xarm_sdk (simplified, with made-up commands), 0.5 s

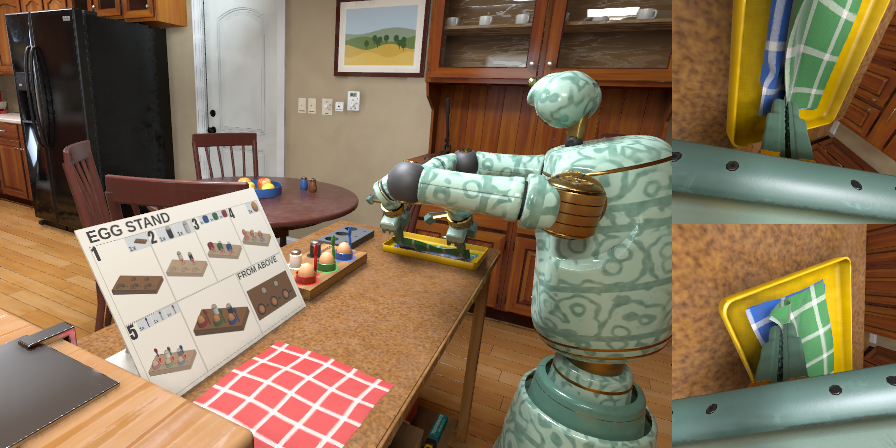R 581 -122 832, 1 -58 -82, 0 -82 58, 2. L 382 -122 831, 1 -57 -82, -1 -82 57, 2. Base. Camera 110 1163 1252, 46 -84 -28, -87 -49 4
right.set_servo_cartesian([580.7, -121.8, 832.5, 144.9, -0.4, 0.0])
right.set_gripper_position(13)
left.set_servo_cartesian([381.6, -121.8, 831.0, 145.6, -0.6, -0.1])
left.set_gripper_position(13)
base.move(0.0, 0.0, 0.0)

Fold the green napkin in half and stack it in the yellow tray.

right.set_servo_cartesian([580.9, -118.2, 826.7, 145.0, -0.5, 0.1])
right.set_gripper_position(0)
left.set_servo_cartesian([381.6, -118.3, 824.6, 145.6, -0.6, 0.0])
left.set_gripper_position(0)
base.move(0.0, -0.2, 0.0)
